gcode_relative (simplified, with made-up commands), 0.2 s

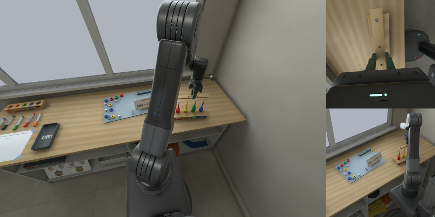R 460 -335 200, 0 0 -100, -99 11 0, 25. Base. Head -11 49. Camera -92 -17 764, 64 -13 -75, -20 -98 0

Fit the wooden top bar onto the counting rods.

G91 G1 X0.2 Y0.7 Z-11.6 A0.0 B0.0 C0.0 S0.0
